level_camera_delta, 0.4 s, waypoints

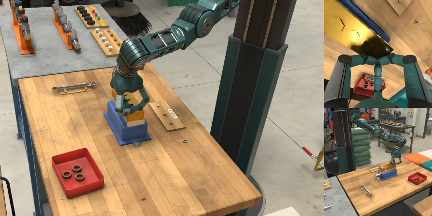R -41 690 1006, 14 99 1, 55 -7 -84, 8, tips 0 -13 136, 11 6 136, -10 6 136. Base. Camera 807, 5 55 83, 100 -9 0

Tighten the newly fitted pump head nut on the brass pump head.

R500502500500468500504t500497500i502501500m498501500 B500500500
